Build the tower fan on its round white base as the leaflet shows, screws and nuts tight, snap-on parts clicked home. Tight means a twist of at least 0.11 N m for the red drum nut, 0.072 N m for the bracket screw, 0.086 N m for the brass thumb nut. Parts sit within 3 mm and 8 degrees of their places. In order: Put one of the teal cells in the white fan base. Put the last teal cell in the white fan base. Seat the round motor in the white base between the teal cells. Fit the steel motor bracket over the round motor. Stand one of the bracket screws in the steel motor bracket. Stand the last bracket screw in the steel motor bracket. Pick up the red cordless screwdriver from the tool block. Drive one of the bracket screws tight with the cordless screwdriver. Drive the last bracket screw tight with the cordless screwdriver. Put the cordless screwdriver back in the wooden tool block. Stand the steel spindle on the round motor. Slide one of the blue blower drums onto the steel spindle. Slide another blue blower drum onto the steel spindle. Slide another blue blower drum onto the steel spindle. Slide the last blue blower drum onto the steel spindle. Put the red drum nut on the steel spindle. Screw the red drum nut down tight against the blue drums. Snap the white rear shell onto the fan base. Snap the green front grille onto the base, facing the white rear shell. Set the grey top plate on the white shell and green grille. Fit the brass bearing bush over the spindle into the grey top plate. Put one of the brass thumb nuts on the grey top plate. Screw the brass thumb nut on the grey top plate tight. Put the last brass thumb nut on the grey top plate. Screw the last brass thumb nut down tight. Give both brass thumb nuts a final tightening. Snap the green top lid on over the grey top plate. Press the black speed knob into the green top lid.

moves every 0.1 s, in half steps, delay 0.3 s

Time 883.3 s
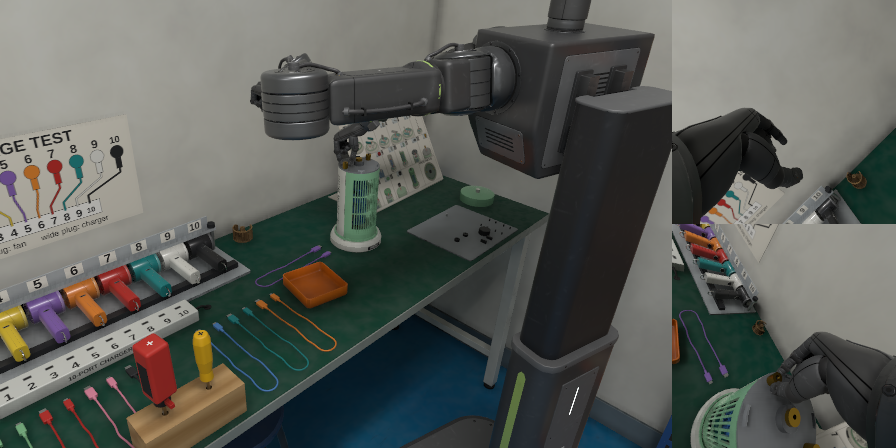C529 R515634576501600499405501532004t512527605i514549606m506538563r491534557l482534550e607561580 L470591536476591535550542425023t513485604i513436605m506463562r492467555l482467550e492553427

Rt489503500i510497500
Rt489506500i509495500
Rt495506499i505494499
Rt501507499i499493499
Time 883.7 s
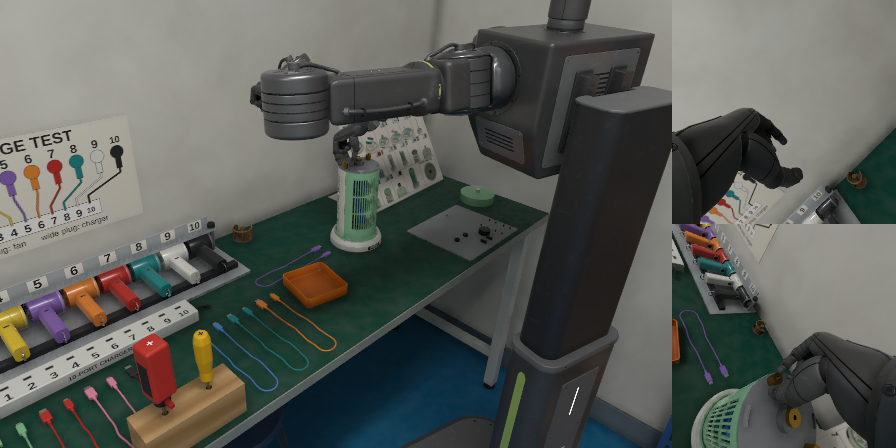C529 R515634576501600499405501532011t511522605i516553606m506538563r491534557l482534550e607561580 L470591536476591535550542425023t513485604i513436605m506463562r492467555l482467550e492553427

Rt506508499i496492498
Rt506507499i495493498
Rt505503500i496495499
Rt505502500
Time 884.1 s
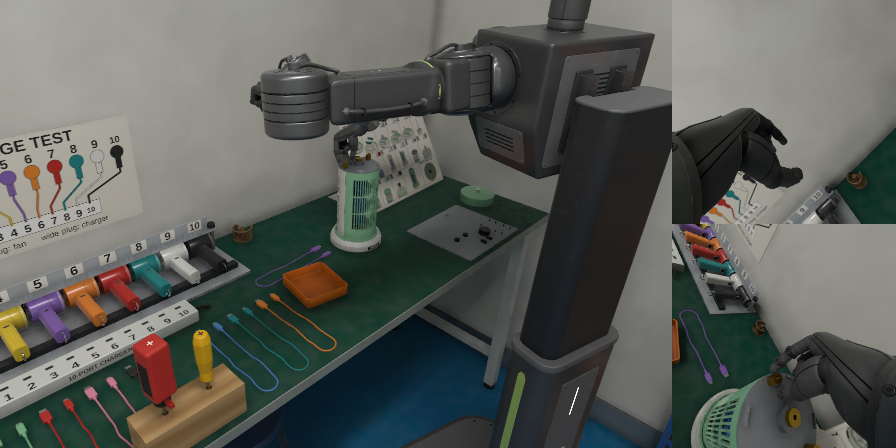C529 R515634576501600499405501532002t502528605i524547606m506538563r491534557l482534550e607561580 L470591536476591535550542425023t513485604i513436605m506463562r492467555l482467550e492553427

Rt506502500i497495498
R504500498t506502499i496495497
Rt507502499i496495497
Rt507503499i496495498
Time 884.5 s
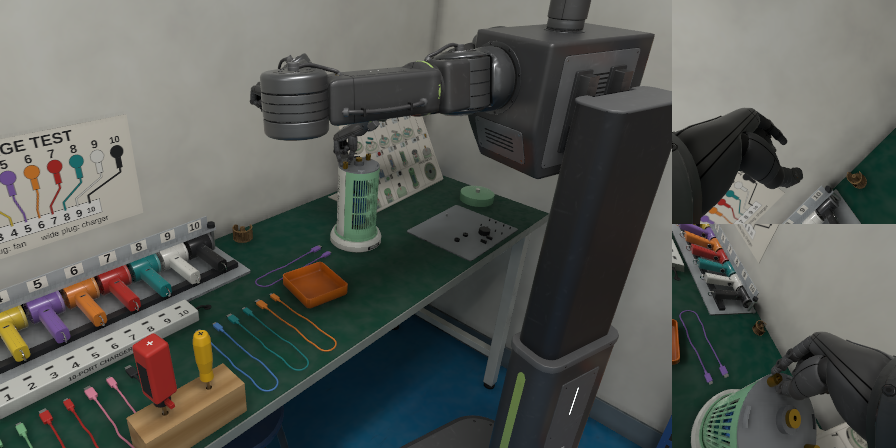C529 R515634576501600499405501532000t505531605i521547607m506538563r491534557l482534550e607561580 L470591536476591535550542425023t513485604i513436605m506463562r492467555l482467550e492553427

Rt508504499i497495498
hold
Ri499494498
Rt504496500i498502500
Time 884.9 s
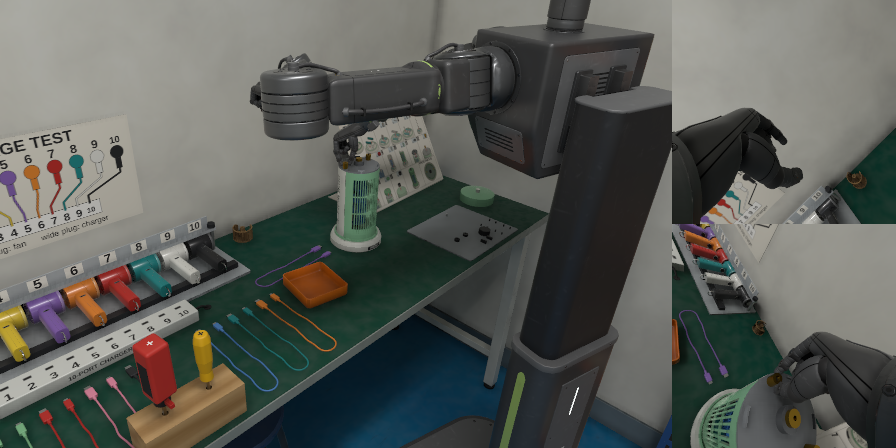C529 R515634576501600499405501532002t508529604i517548606m506538563r491534557l482534550e607561580 L470591536476591535550542425023t513485604i513436605m506463562r492467555l482467550e492553427

Rt504494500i499505500
Rt502494500
Rt496497500i505502500
Rt490501500i509499500
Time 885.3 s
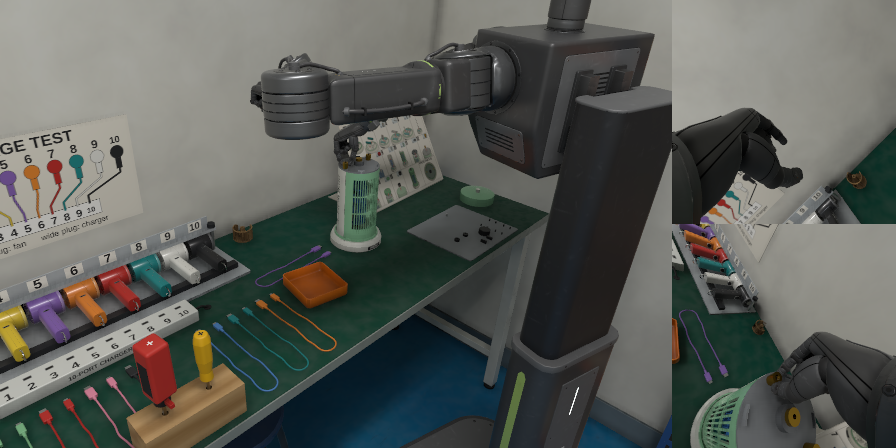C529 R515634576501600500405501532003t511528605i514549606m506538563r491534557l482534550e607561580 L470591536476591535550542425023t513485604i513436605m506463562r492467555l482467550e492553427

Rt488505500i510495500
Rt492507500i507494500
Rt499507499i502494499
Rt504508499i497493498
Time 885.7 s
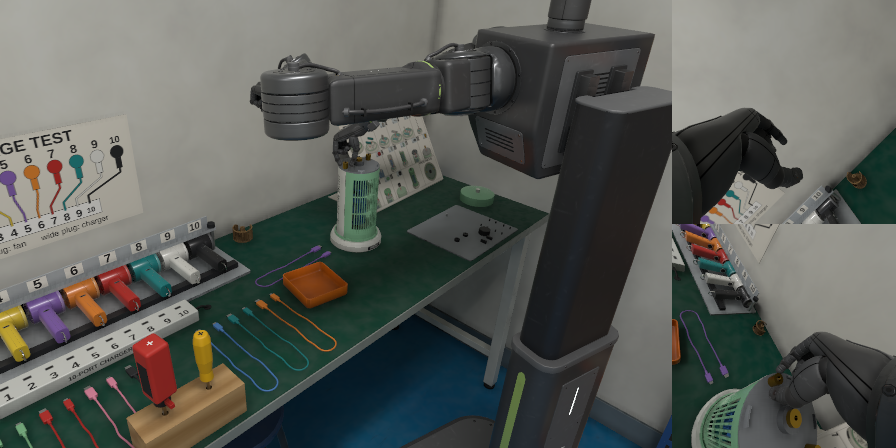C529 R515634575501600500405501532010t509522605i518553606m506538563r491534557l482534550e606561580 L470591536476591535550542425023t513485604i513436605m506463562r492467555l482467550e492553427

Rt506507499i495492498
Rt506503500i496494499
Ri496495499
Rt506502500
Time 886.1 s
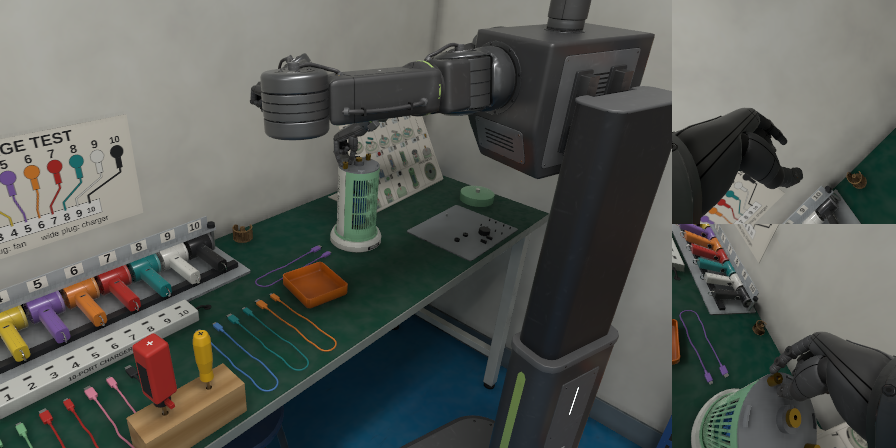C529 R515634576501600499405501532000t503530604i524546605m506538563r491534557l482534550e606561580 L470591536476591535550542425023t513485604i513436605m506463562r492467555l482467550e492553427

Ri496496498
Rt507502499i496495497
Rt507503499i496495498
Rt508504499i497495498
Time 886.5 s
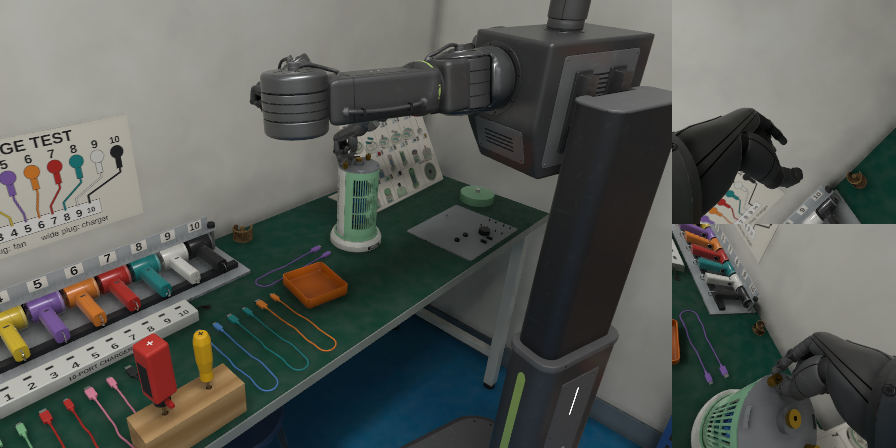C529 R515634576501600499405501532000t505531604i520546606m506538563r491534557l482534550e606561580 L470591536476591535550542425023t513485604i513436605m506463562r492467555l482467550e492553427

Rt507505498i497494498
hold
Rt503498500i498501500
Rt503495500i500504500
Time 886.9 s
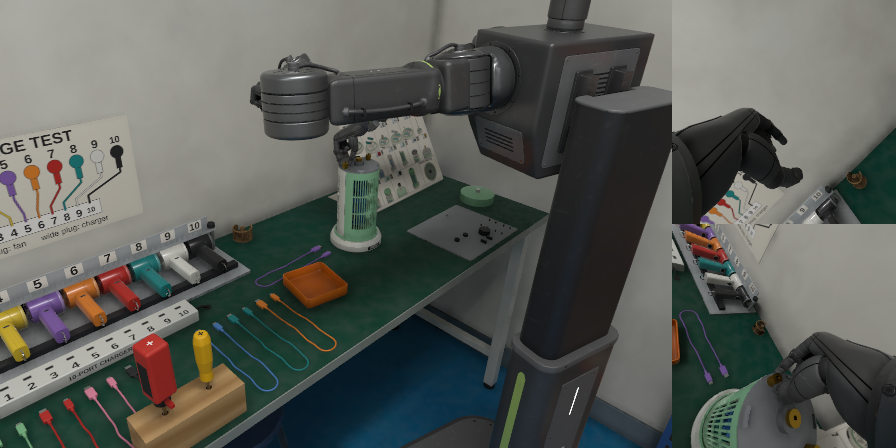C529 R515634576501600499405501532003t509528605i516548606m506538563r491534557l482534550e607561580 L470591536476591535550542425023t513485604i513436605m506463562r492467555l482467550e492553427

Rt502495500i499505500
Rt498497500i503503500
Rt492500500i507500500
Rt489504500i511497500
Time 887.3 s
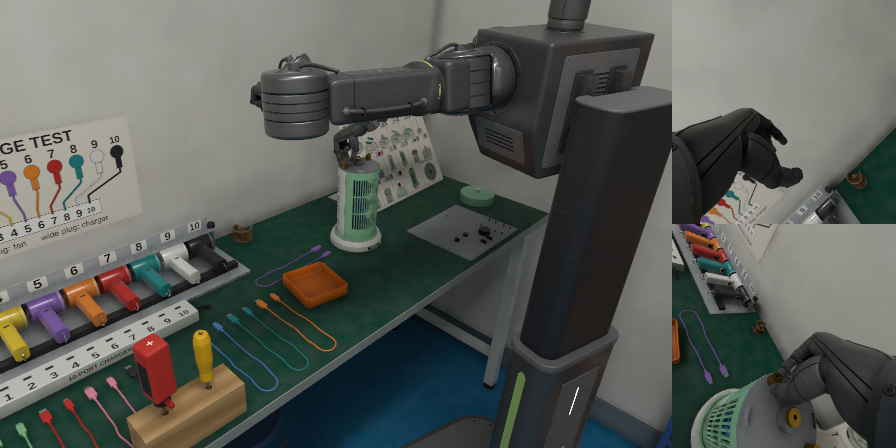C529 R515634576501600499405501532006t513525605i513550606m506538563r491534557l482534550e607561580 L470591536476591535550542425023t513485604i513436605m506463562r492467555l482467550e492553427

Rt490506500i509495500
Rt496506500i504494499
Rt502507500i498493499
Rt506508499i495492498
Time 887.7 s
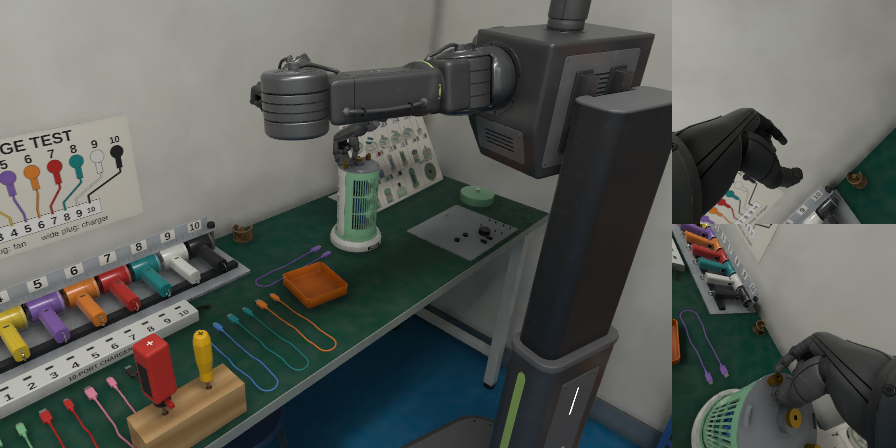C529 R515634575501600499405501532009t506523605i520552606m506538563r491534557l482534550e606561580 L470591536476591535550542425023t513485604i513436605m506463562r492467555l482467550e492553427

Rt507505500
hold
Rt505502499i497496498
Rt505503499i496496498
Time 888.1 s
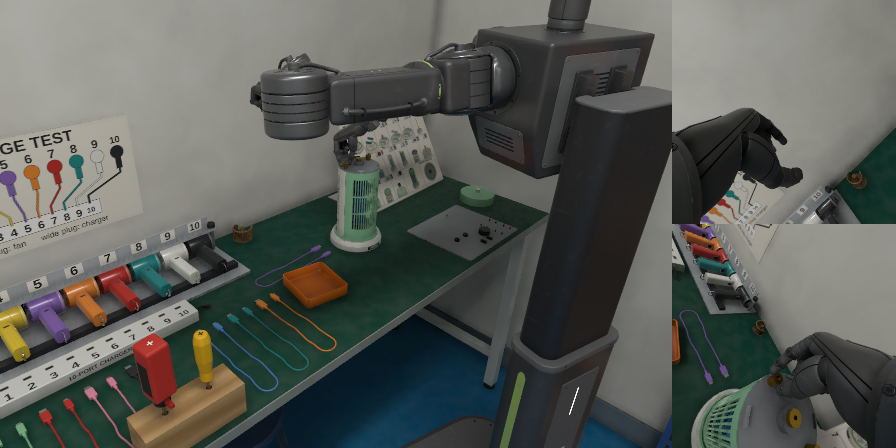C529 R515634575501600499405501532000t504531605i523546606m506538563r491534557l482534550e606561580 L470591536476591535550542425023t513485604i513436605m506463562r492467555l482467550e492553427

Rt507503499i496496498
Rt507503499i496495498
Rt508503499i496495498
Ri496494498
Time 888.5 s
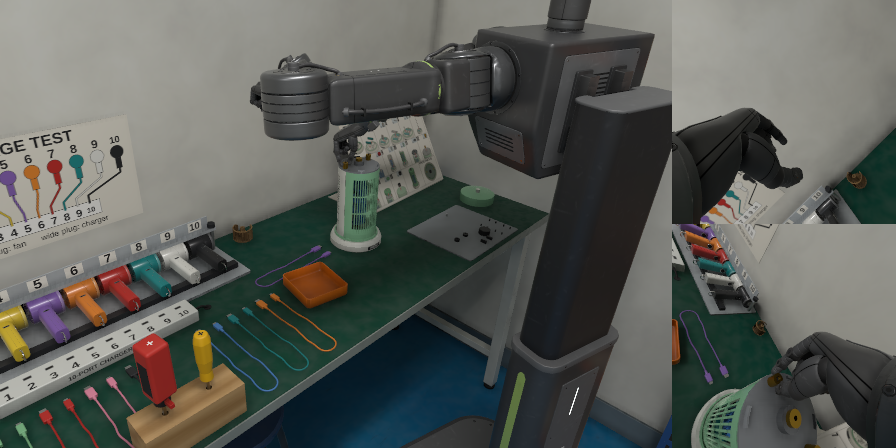C529 R515634575501600499405501532000t506530604i520547606m506538563r491534557l482534550e606561580 L470591536476591535550542425023t513485604i513436605m506463562r492467555l482467550e492553427

Rt507504498
Rt505498500i498501500
Rt504496500i499503500
Rt503494500i499505500
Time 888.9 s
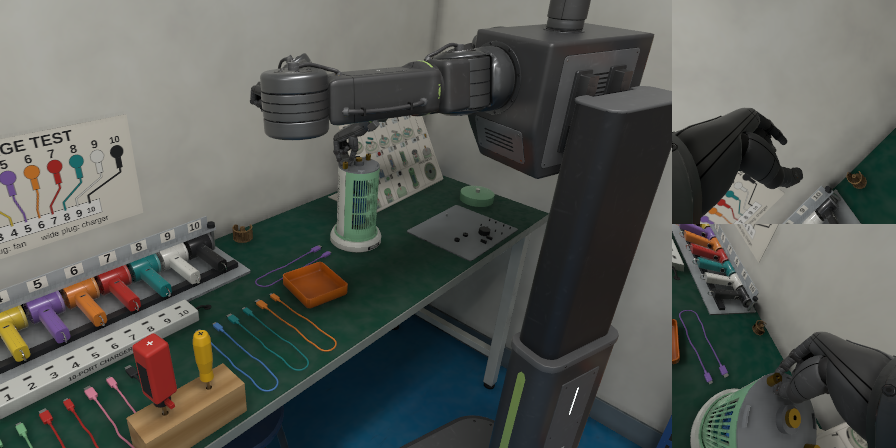C529 R515634576501600499405501532002t509528604i515548606m506538563r491534557l482534550e607561580 L470591536476591535550542425023t513485604i513436605m506463562r492467555l482467550e492553427

Rt500496500i501504500
Rt495498500i506502500
Rt490502500i510498500
Rt489505500i510495500
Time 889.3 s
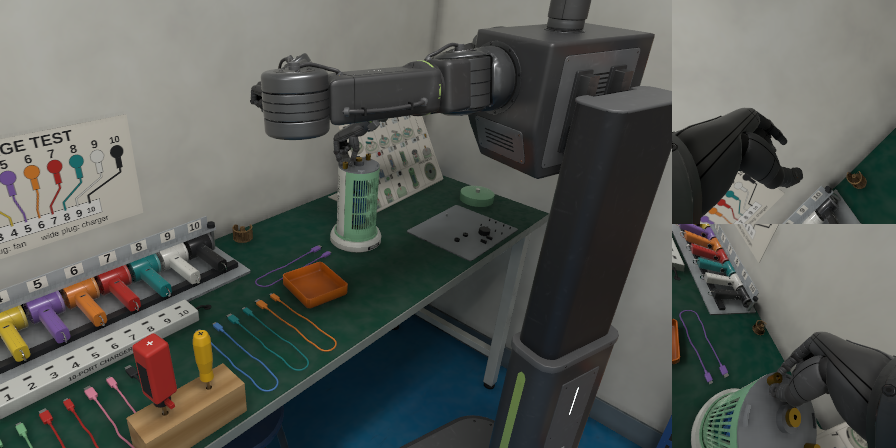C529 R515634576501600499405501532008t513524604i513551606m506538563r491534557l482534550e606561580 L470591536476591535550542425023t513485604i513436605m506463562r492467555l482467550e492553427

Rt494506500i506494499
Rt500507500i500493499
Rt505508500i496492499
Rt506507499i495492498
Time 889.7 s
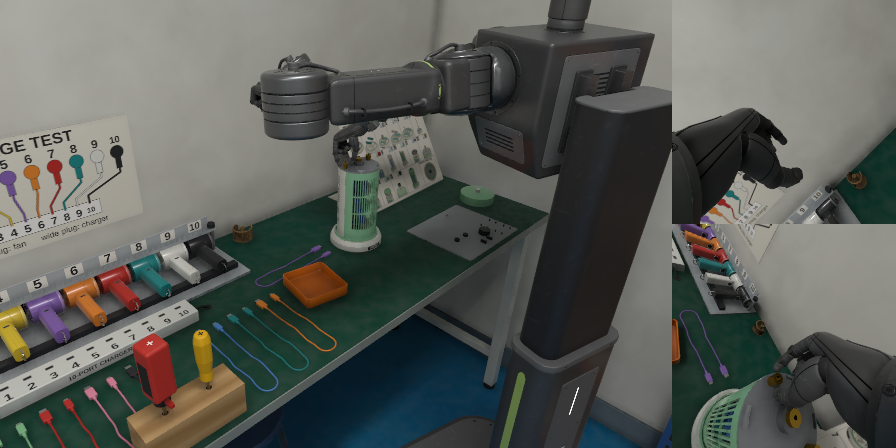C529 R515634576501600499405501532008t504524604i522551606m506538563r491534557l482534550e606561580 L470591536476591535550542425023t513485604i513436605m506463562r492467555l482467550e492553427

Rt505503500i496495499
hold
Rt506503499i497496498
Rt506503499i496496498
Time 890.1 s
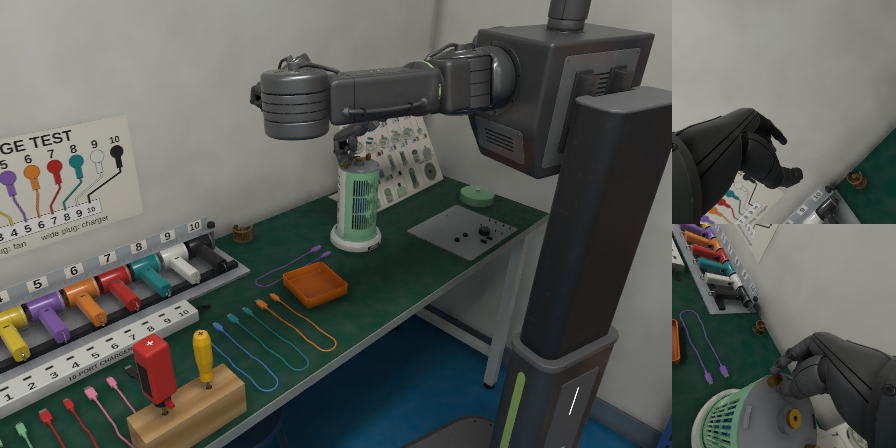C529 R515634575501600499405501532000t504531605i522545606m506538563r491534557l482534550e606561580 L470591536476591535550542425023t513485604i513436605m506463562r492467555l482467550e492553427

Rt507503499
Rt508503499i496495498
Rt508504499i496495498
Rt508504499
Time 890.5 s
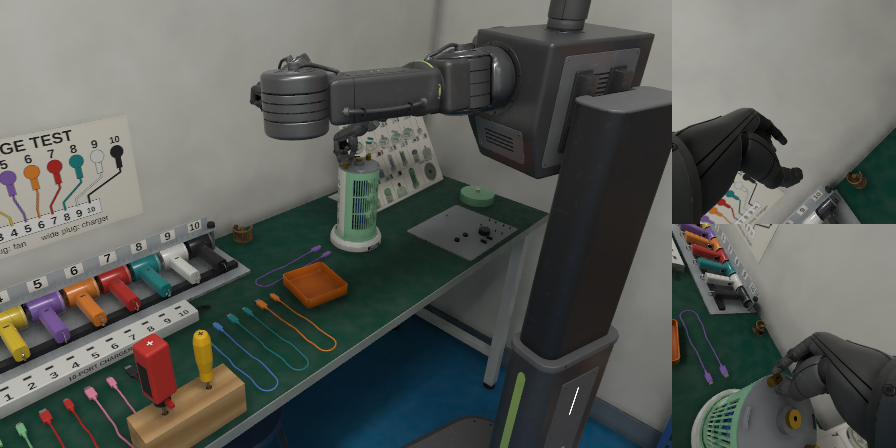C529 R515634576501600499405501532000t506530604i519547606m506538563r491534557l482534550e606561580 L470591536476591535550542425023t513485604i513436605m506463562r492467555l482467550e492553427

hold
Rt504496500i499503500
Rt502492500i499507500
Rt501492500
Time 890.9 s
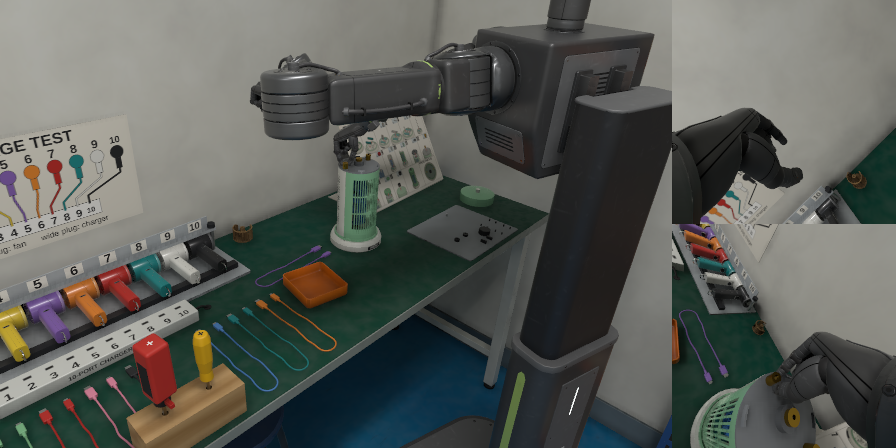C529 R515634576501600500405501532001t510529604i514547606m506538563r491534557l482534550e607561580 L470591536476591535550542425023t513485604i513436605m506463562r492467555l482467550e492553427

Rt496496500i503504500
Rt491501500i508500500
R504500500t489504500i511496500
Rt491506500i508494500
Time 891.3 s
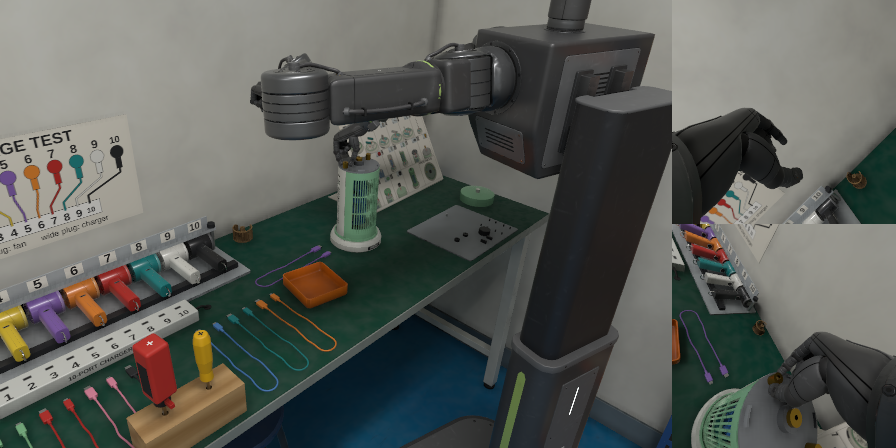C529 R515634575501600500405501532009t514523604i513552605m506538563r491534557l482534550e606561580 L470591536476591535550542425023t513485604i513436605m506463562r492467555l482467550e492553427

Rt497506500i503494500
Rt503507500i498493499
Rt506508499i495492498
Rt507505500i496494499
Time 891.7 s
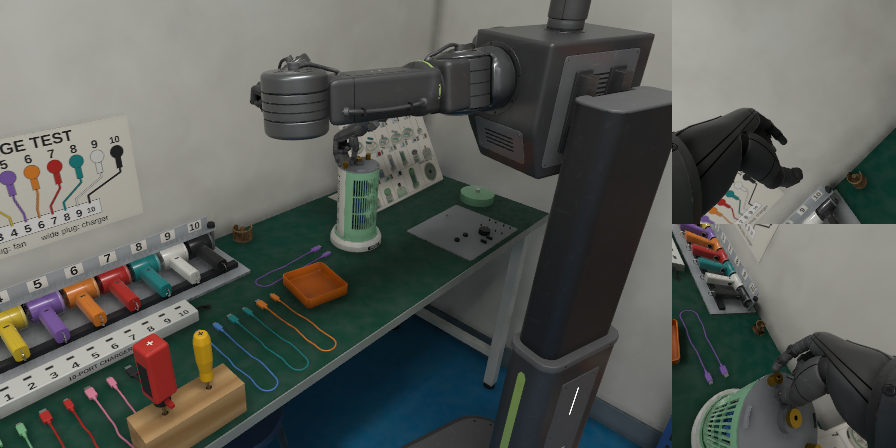C529 R515634576501600499405501532007t504524604i523551606m506538563r491534557l482534550e606561580 L470591536476591535550542425023t513485604i513436605m506463562r492467555l482467550e492553427

Rt505503500i497496499
Ri497496498
Rt505503500
Rt506503499i497496498
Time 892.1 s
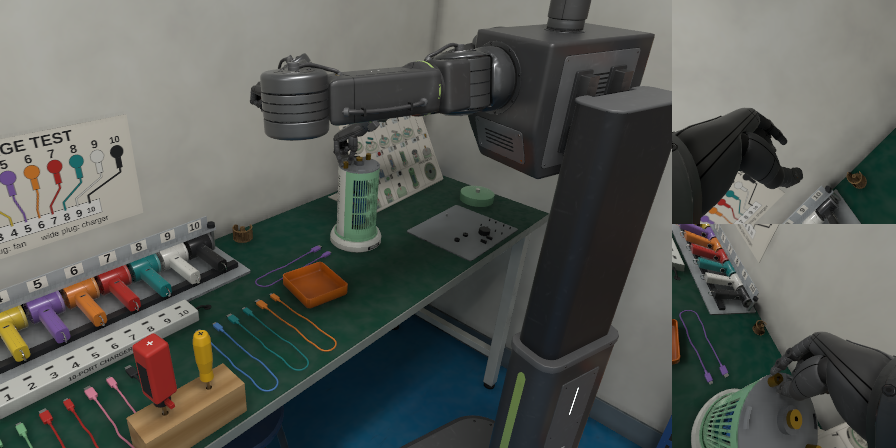C529 R515634576501600499405501532000t504531604i522545606m506538563r491534557l482534550e606561580 L470591536476591535550542425023t513485604i513436605m506463562r492467555l482467550e492553427

Ri497495498
Rt506503499i497495498
Rt506503499
Ri498495498
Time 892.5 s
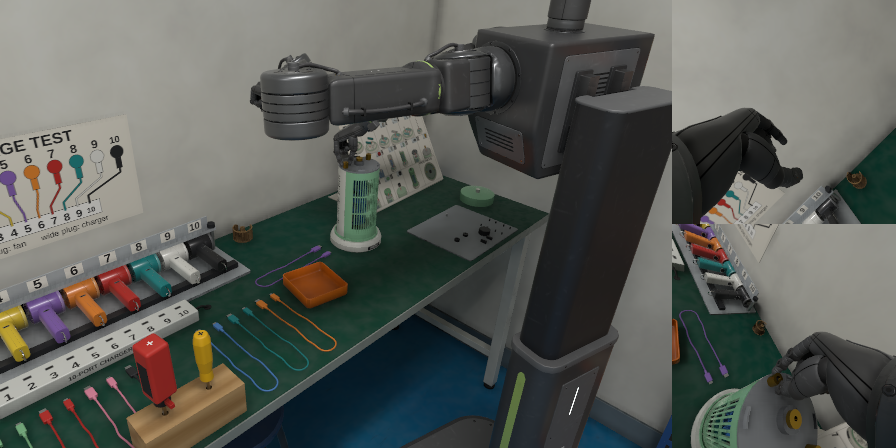C529 R515634576501600499405501532000t506530605i520547606m506538563r491534557l482534550e607561580 L470591536476591535550542425023t513485604i513436605m506463562r492467555l482467550e492553427

Rt505504499
Rt503499500i500499499
Rt501494501i502504500
Rt500493501i502505500
Rt501495500i500504500
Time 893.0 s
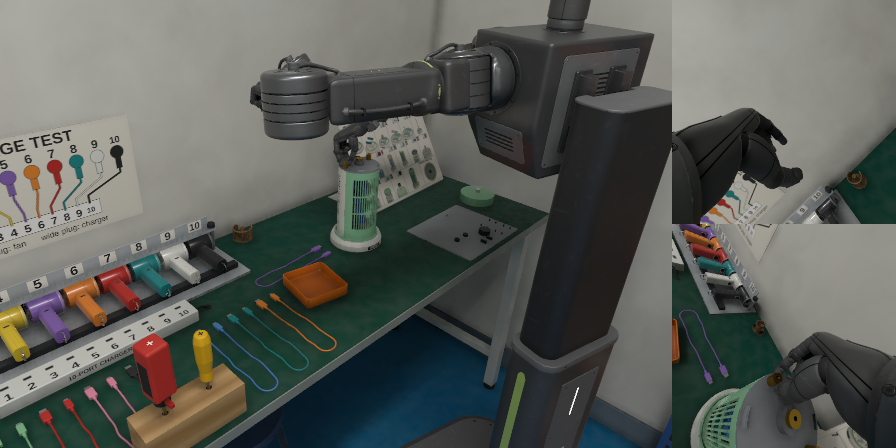C529 R515634576501600499405501532001t507529604i517547606m506538563r491534557l482534550e607561580 L470591536476591535550542425023t513485604i513436605m506463562r492467555l482467550e492553427

Rt502497500i497503500
Rt504498500i496502500
Rt504499500i496501500
Rt500501500i500501500
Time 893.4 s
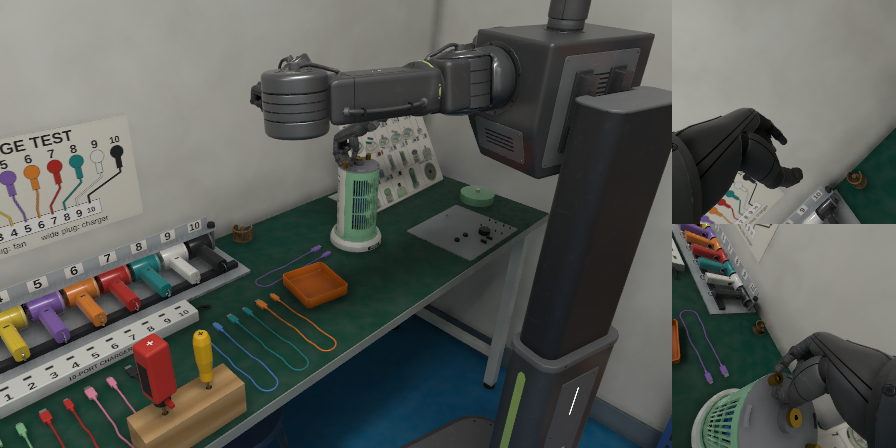C529 R515634575501600500405501532009t508523605i518552606m506538563r491534557l482534550e607561580 L470591536476591535550542425023t513485604i513436605m506463562r492467555l482467550e492553427

Rt501501500i499501500m500499500r500500499
Rt501501500i499501500l500499500
R504496498i498501500
R504484498
R504468498
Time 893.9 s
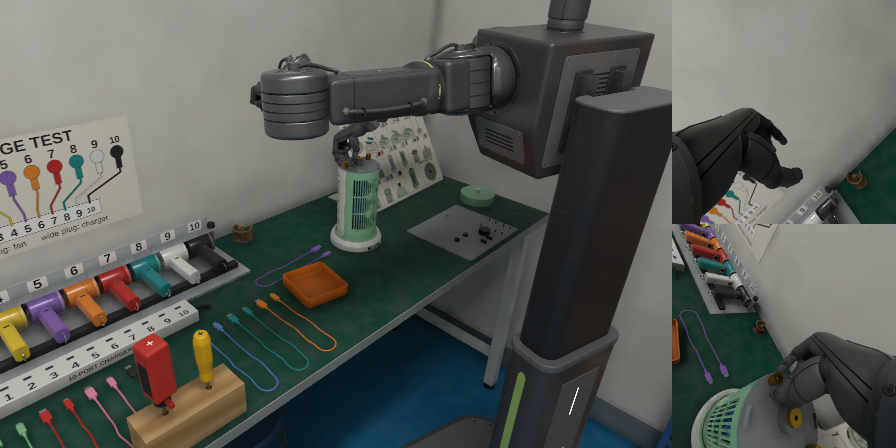C529 R515634576501600499405501532010t512523605i514554606m506537563r491534556l482534550e606561580 L470591536476591535550542425023t513485604i513436605m506463562r492467555l482467550e492553427

R504446498
R504430500
R502442498
R502464498e498476500
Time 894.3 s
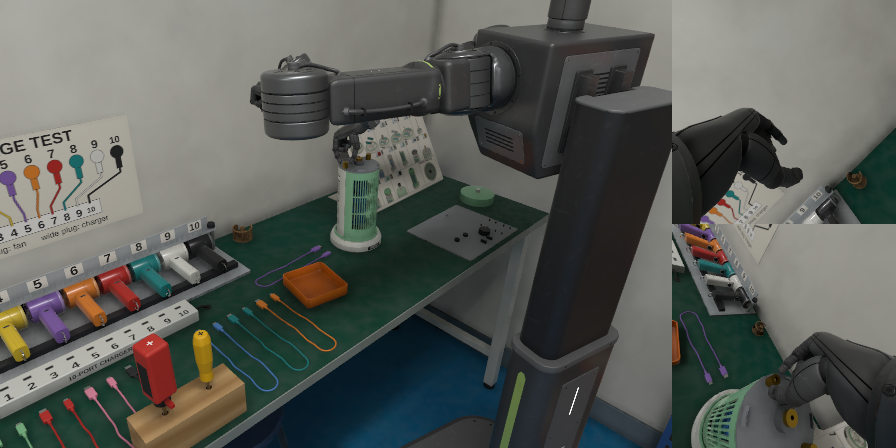C529 R515632575501600499405501532010t513523605i513555606m506537563r491534556l482533550e607560580 L470591536476591535550542425023t513485604i513436605m506463562r492467555l482467550e492553427

R502484498
hold
hold
hold
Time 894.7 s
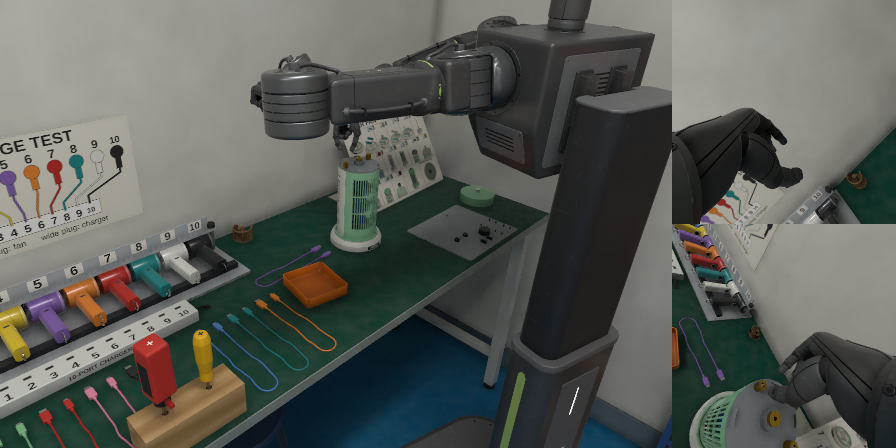C529 R515623576501600500405501532010t513523605i513555606m506537563r491534556l482533550e608555581 L470591536476591535550542425023t513485604i513436605m506463562r492467555l482467550e492553427

Rt500499500i500502500
Rt500493501i500509501m499501505r500499503
Rt500482501i500521501m498510526r500498517l502497509
Rt500473500i502525500m497534540r498516539l500506530
Rt500474497i505524497m498545533r498545543l496532539
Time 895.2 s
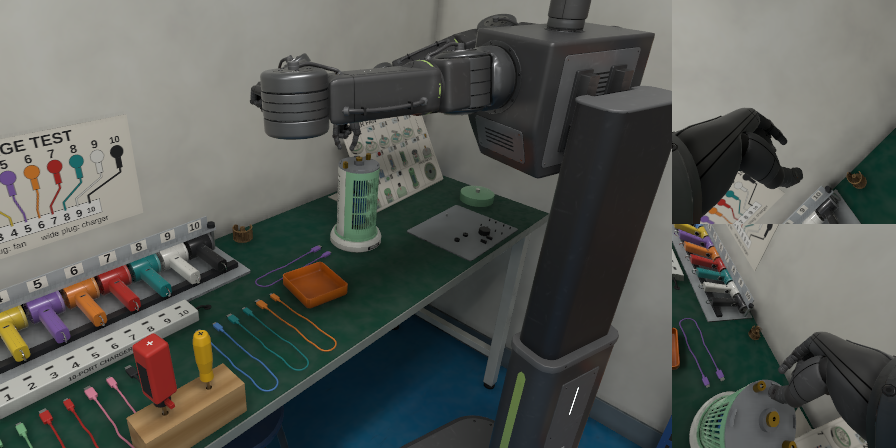C529 R515623576501600499405501532012t512522605i513556606m506537563r491534556l482533550e608554581 L470591536476591535550542425023t513485604i513436605m506463562r492467555l482467550e492553427

Rt500483497m500541515r498555527l491554525
Rm501523502r500536507l494548505
Rm501511500r500517498l498527495
Rm500504500r500508498
